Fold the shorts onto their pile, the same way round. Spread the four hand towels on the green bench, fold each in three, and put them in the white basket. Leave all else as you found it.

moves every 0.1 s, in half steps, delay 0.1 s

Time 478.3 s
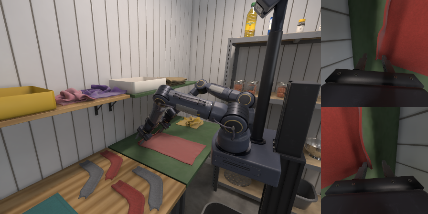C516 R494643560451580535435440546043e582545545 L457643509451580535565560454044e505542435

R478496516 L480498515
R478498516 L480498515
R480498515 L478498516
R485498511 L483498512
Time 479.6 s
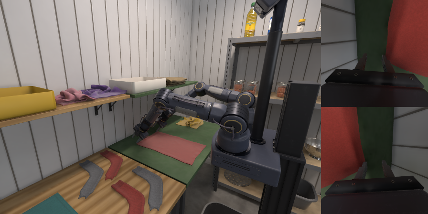C516 R488642564450579536435439546043e580549543 L452642513450579535564561454044e505546437

R567472454499500498500 L568472452499500498500
R575478447496500495500e532450513 L575478447496500495500
R579482446495500491500e534454512 L579482446493500492500
R579486446491500486500e530456507 L581486445489500487500
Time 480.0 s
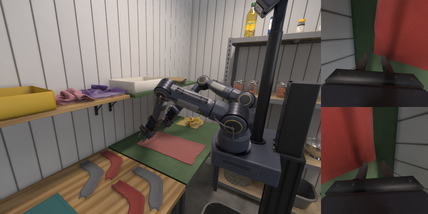C516 R502637554451580535435440546040e585537545 L465637503451580535565560454041e506533432

R580486443487500481500e526456502 L581486445485500482500e511454477
R582488443484500478500 L583488445484500478500
R584488442483500476500 L584488442483500476500
R584490442481500475500 L584490442483500474500
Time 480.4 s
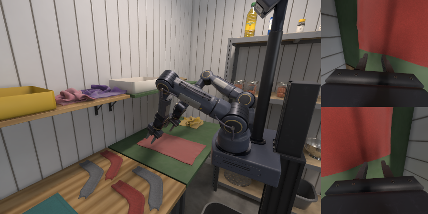C516 R518634543462589527428453551040e591527546 L482634492462588527572547449041e508523427

R584496442480500473500 L584496442481500475500
R582504443483500474500e520490508 L585506444481500475500
R580514443483498476500e516500511 L585514444483500474500
R578522444483498476500e510508511 L583522445483498476500
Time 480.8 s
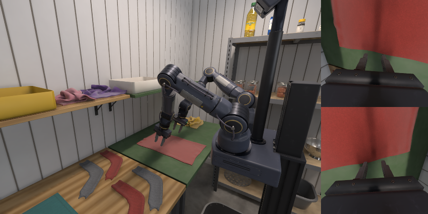C516 R535634532478596516421473556040e596521546 L499634481478596515578527444041e510517423

R576528449484498478500e504514511 L579528446484498478500
R567532454483498476500e498526513 L573532452483498476500
R555536462483498476500e495538516 L559534461483498474500
R532540476488500483500 L534540476
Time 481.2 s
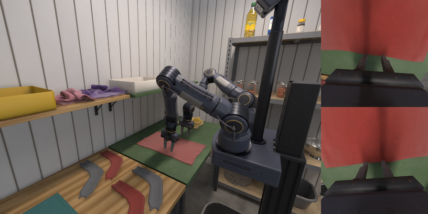C516 R551641521497600503417496556040e598525549 L516641469497600502582504443041e508521421

R514542491 L514542491496500493500
R503526497499500498500 L504526499
hold
hold
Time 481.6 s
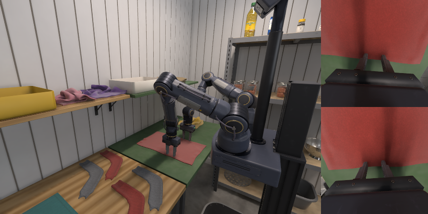C516 R552647520500600500418500557040e595530550 L517647468500600500582500443041e506525423

hold
R502502499498502501500 L498502501500502500500
R503506497 L494506500
L496504499500502500500
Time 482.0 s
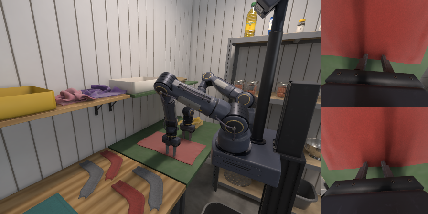C516 R553647520500600500418500557040e595531550 L517647468500600500582500443041e506526423

R503500497501502502500
hold
hold
hold
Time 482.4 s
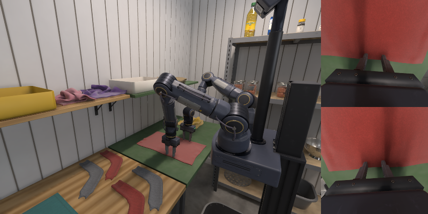C516 R553648519499600500419500558040e595530550 L516648468500600500582500442041e506526423

R502502499 L502502499
R502504499 L502504499
R502506499 L502506499
R500504500 L502506499
R500506500
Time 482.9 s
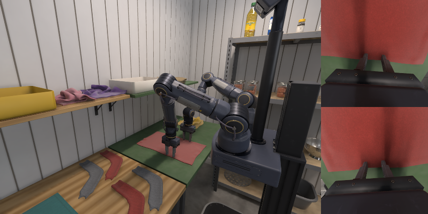C516 R553648519499600500419500558040e595531550 L516648468500600500582500442041e506527423

L502504499
hold
L502506499
hold
L502504499
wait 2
R502502499500500500490 L502504499500500500490
R502502499500500500490 L502504499500500500490
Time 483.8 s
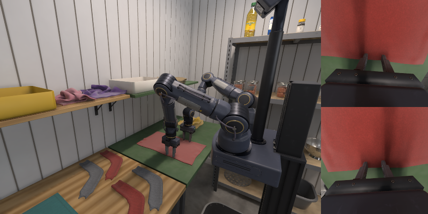C516 R553649519500600500419500558040e595531550 L516649468500600500582500442041e506527423

R500504500500500500490 L502504499500500500490
hold
L501504497500500500503
R502504499500500500503
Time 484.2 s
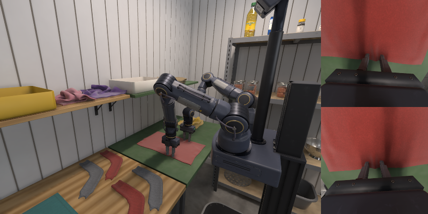C516 R553649520500600500418500558031e595531550 L516648469500600500582500442031e506527423

R502504499500500500497 L502504499500500500497
hold
hold
hold
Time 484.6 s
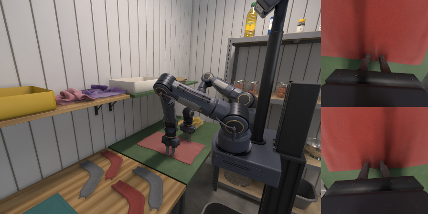C516 R552649520500600500418500558028e595531550 L516648469500600500582500442029e506527424

L503506497
hold
R504504499500500500492 L501504497500500500492
hold
R502506499
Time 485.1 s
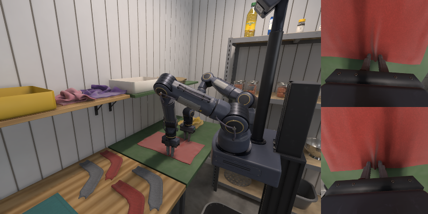C516 R553649519499600500418500558021e595531550 L516648469500600500582500442021e506527424

R502504499
R502504499500500500495 L501506497500500500495
hold
L503504497
hold
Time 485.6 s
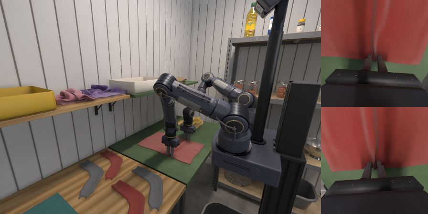C516 R552649519499600500418500558016e595531550 L516649469500600500582501442017e506527423

R502504499500500500493 L503506497499500498493
hold
L501504497
hold
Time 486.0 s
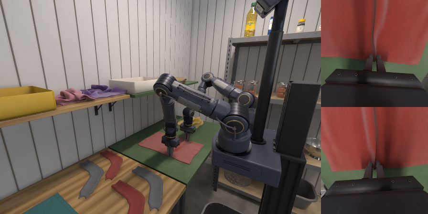C516 R552649519499600500418500558010e595531550 L516649469500600500582500442010e505527423

R502504499500500500497 L501504497500500500497
L501506497500500500497
hold
L501504497
R502506499
hold
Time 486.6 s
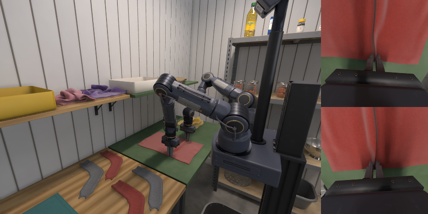C516 R552649519499600500418500558007e595531550 L516648469500600501582500442007e505527423

R502504499
hold
L501506497
hold
L501504497
hold
hold
hold
L501506497
hold
L501504497
hold
hold
hold
hold
L501506497
hold
hold
L501504497
hold
R502506499
hold
R502504499 L501506497
hold
hold
L501504497
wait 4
L501506497
hold
hold
L501504497
hold
hold
hold
L501506497
hold
hold
L501504497
hold
R502506499
hold
R502504499 L501506497
hold
hold
L501504497
hold
hold
hold
L501506497
hold
L501504497
hold
hold
R501490502503500503500 L500492500501500504500
R497476503506500506500 L496476501505500509500
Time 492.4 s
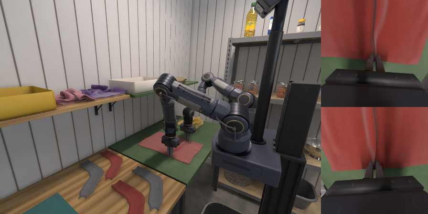C516 R552648520499600500418499558006e595530550 L516648469500600501582500442006e506526423

R490456508510502511500 L491456505509500514500
R484442510511502515500 L485442511510500516500
R479434513512500517500 L480436515510500518500
R474436517512500517500 L475438519513500519500
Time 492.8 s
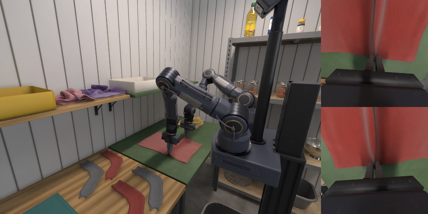C516 R550641521492600506419490558006e597523547 L514641470492600505581510442006e509518422

R468440524515500518500 L469440521515502520500
R465446527515500520500e517466488 L465444527515500520500
R460448531516500522500e516472490 L459448529516500522500e518472490
R458452531515500520500e513478489 L458452531513500521500e514480491
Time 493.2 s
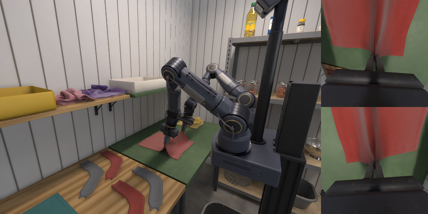C516 R543627526477596517422472556006e602512543 L507627476477596516578528444006e516507419

R456452532516500522500 L454452532516500522500e514482491
R456450532517500524500 L456450532517500524500e513484494
R459448529516500522500 L459448529516500522500
R463448527515500520500 L463448527515500520500
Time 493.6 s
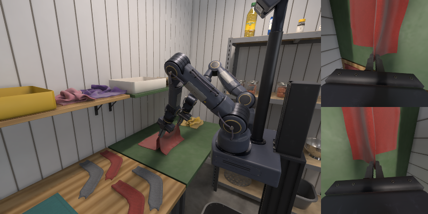C516 R535618532465590526427456552006e604509542 L498618481464590525573544448006e518504418

R473458520512500517500 L471458520512500517500
R482468515510500516500 L482468515509500514500
R491482505 L492482507505500509500
R498494501503500503500
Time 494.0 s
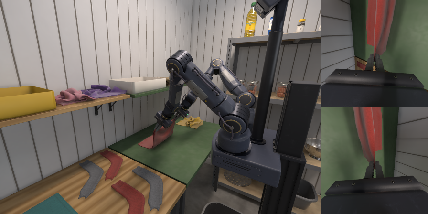C516 R528610537454582533433443548006e606506540 L492610486453582533567557452006e520502416

R500498500
R502500499 L501500497
hold
hold
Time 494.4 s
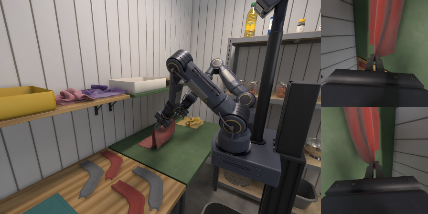C516 R528609537453581534434441547006e606506540 L491609486452581534566558453006e520502416

R510502492 L508502493
R519506487 L519506487503500501500
R529512480 L531512479
R537516473 L537518473
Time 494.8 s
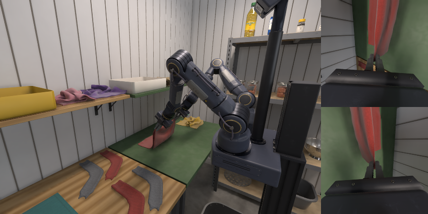C516 R529610536453581534434442547006e606506540 L493610485452581534566559453006e520502415

R544520468 L542520469499500498500
R544520468497500497500 L544520468499500496500
R544522468496500495500 L544520466496500495500
R542522469496500493500 L544522468494500494500
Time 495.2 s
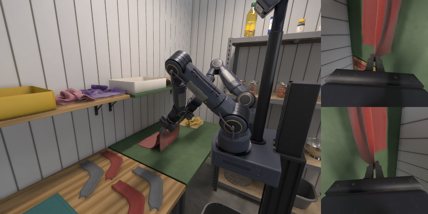C516 R538614530453582534434442548006e606506541 L501614479453581534566558453006e518503414

R542524469496500493500 L543524471496500493500
R543526471496500493500 L543528471496500493500
R541532471496500493500 L540532469496500493500
R540536474493500492500 L539536472493500492500
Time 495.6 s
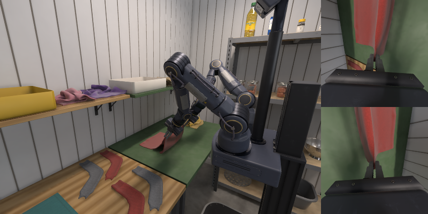C516 R546619524457585531431447549006e605508542 L510619473457585531569553451006e517505414

R534538476493500492500 L533538474493500492500
R534542476495500491500 L532542476493500492500
R530544477496500493500 L532542476496500493500
R531544479496500493500 L531542479496500493500
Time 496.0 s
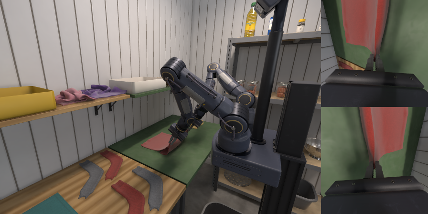C516 R554628518463589527428454551006e600516545 L518628467462589527572546449006e512513418

R531544479494500494500 L528544478496500493500
R529544480493500492500 L529546480493500492500
R527546480495500491500 L527546480494500494500
R525546481496500493500 L525546481496500493500
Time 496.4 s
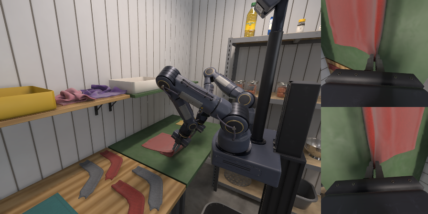C516 R559637515467591524426459553006e597523547 L523637464467591524574541447006e508520420

R520538485496500495500 L520538485496500493500
R516530490497500497500 L515528489
R509516495 L509514495
R505504496499500498500 L505506496
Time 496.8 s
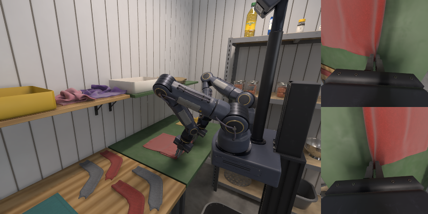C516 R563645512470593521424464554006e593531549 L527645461470593521576537446006e505528423

hold
hold
R502498499500500500505 L502498499499500498505
R502496499500500500527 L504496499499500498527
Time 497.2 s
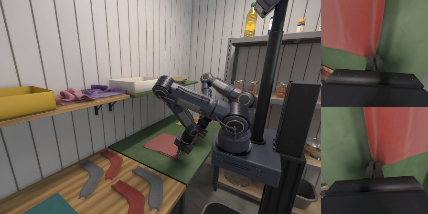C516 R564646511471593521424464554006e593532549 L527646460470593521576536446006e504529423

R501488497 L503488497
R501478497499500498531 L503478497497498497537
R500464500496500495500 L500462500494498494500
R499454504492500490517 L497454503492500490524
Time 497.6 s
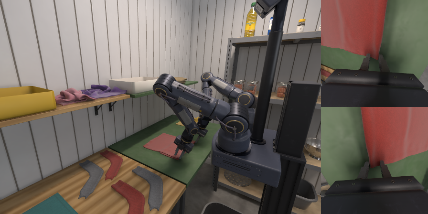C516 R564643511472594520424465555042e594526548 L528643460472594519577534446040e507523422

R487458513491500486500 L486458509491500486500
R474468517490500484510 L474468517489500485510
R463478523489500487500 L467478528491500486500
R460484526490500489509 L462484532492500488508
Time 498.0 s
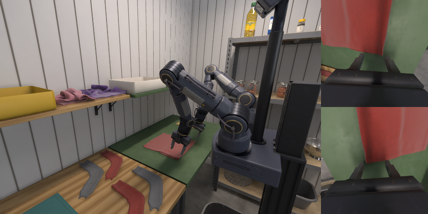C516 R561635514480597515421475556066e598515543 L525635462480597513579524444066e514511421

R459488529492500488500 L460488531492500490500
R459492529492500490509 L460492532494500489510
R459496529492500490500 L462496530492500488500
R459500529492500490508 L461500528492500488508
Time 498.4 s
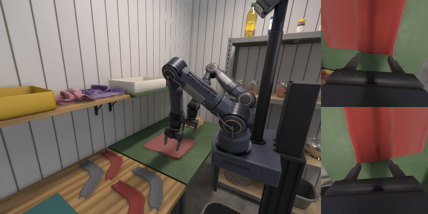C516 R552633520488599509420485558084e599514543 L516633469488599509581515443084e515510421

R459504529492500490500 L462504530492500490500
R459510529492500490508 L462510530492500490508
R462516525492498490500 L463516527492500490500
R466520524492500490504 L464520525495500491504
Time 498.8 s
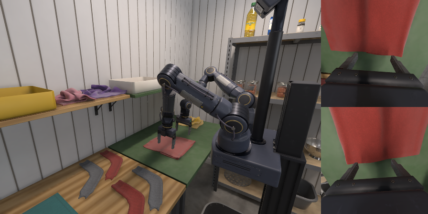C516 R543634526496600503419495558100e598521547 L508634475496600502582504443100e510518421

R471520520496500493500 L471520520496500493500
R479516513498500494500 L482516515496500495500
R491508505499500498500 L491508505
hold
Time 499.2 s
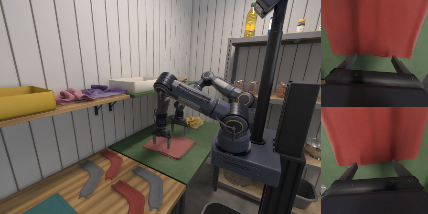C516 R537638530502600499419503558104e594529549 L501638480502600498582497443104e506526423

hold
hold
R499504503500500500491 L500506500500500500491
R497512505500498500478e496520506 L499514503500500500478
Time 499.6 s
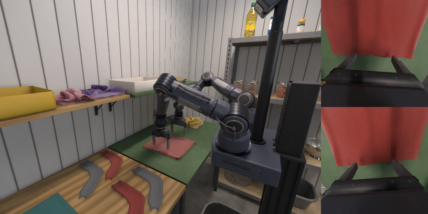C516 R537638530502600499419502558104e593530549 L501638480502600498582497443104e506527424

R496524506e494526506 L499524503
R497530503500498500500e489530504 L498530501
R501530502 L500530500
R502524499 L500524500
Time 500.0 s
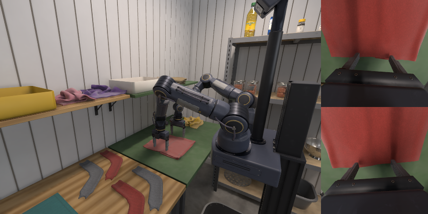C516 R535644531503600498418503557082e592535550 L500644481503600498582497443082e505531426

R502514499500500500500 L502514499
hold
hold
hold
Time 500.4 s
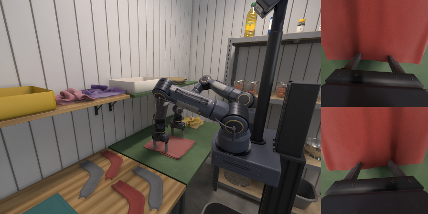C516 R535646532503600498418503557082e591537550 L500647481502600498582497443082e504532427

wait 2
R502502499 L502502499
R502506499 L502504499
R502508499 L502506499
R502506499 L499506498
R502506499 L501506497
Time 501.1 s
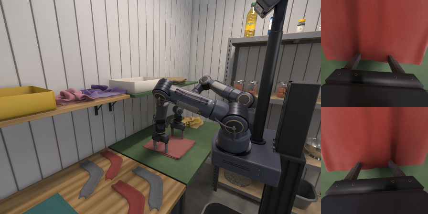C516 R536648532503600498418503557082e591537550 L500648481502600498582497443082e504533427

R502506499 L502506499
R502506499
hold
L501506497
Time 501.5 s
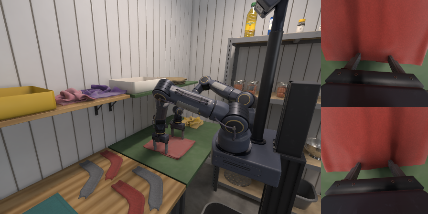C516 R536648532503600498418503557082e590538550 L500648481502600498582497443082e504533427

R502506499
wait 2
R502506499500500500490 L502506499500500500490
R502504499500500500490 L502506499500500500490
R502504499500500500490 L502506499500500500490
R502506499500500500490
R502506499500500500490 L501504497500500500490
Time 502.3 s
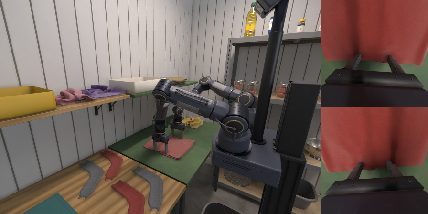C516 R535648532503600498418503557068e590538550 L500648481502600498582497443074e504534427

R502504499500500500490 L501504497499500498490
R502506499500500500490 L501506497499500498490
R502506499500500500490 L501506497500500500490
R502504499499500498490 L503506497500500500490
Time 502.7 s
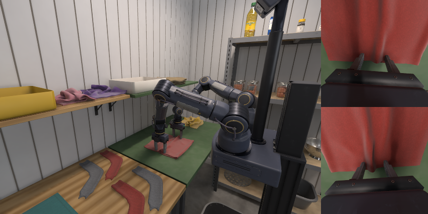C516 R535648531503600498418504557049e590538550 L500648481503600498582496443055e504534427

R502504499499500498490 L503506497499500498490
R502506499500500500490 L501506497497500499490
R502506499500500500490 L501506497497500499490
R502506499499500498490 L501506497497500499490
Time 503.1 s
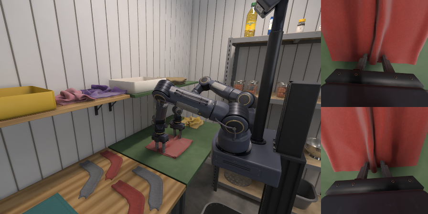C516 R535648531504600497418505557031e590539550 L500648481504600497582495443037e504534427

L501506497499500498490
R502504499499500498490 L502506499499500498490
R502506499499500498500 L502506499499500498490
R502506499497500499491 L502506499497500499490
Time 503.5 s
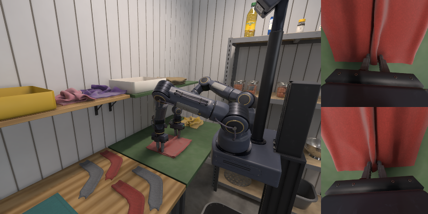C516 R535648531506600496418507557017e590539550 L500648481506600497582493443019e503535427

R502506499497500497500 L501506497497500497491
R503506501498500494494 L503504497496500495491
R503506501499500496494 L503506497497500497493
R504506499499500498495 L505506496497500499494
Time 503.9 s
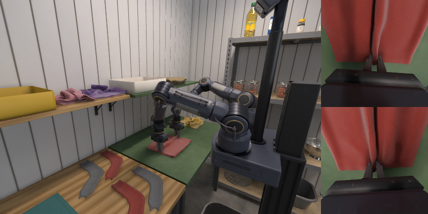C516 R535648532508599494418510556009e590541550 L500648481508600495582490443012e503536427

R504504499500500500495 L505506496499500498494
R504506499 L503506497499500498494
hold
hold
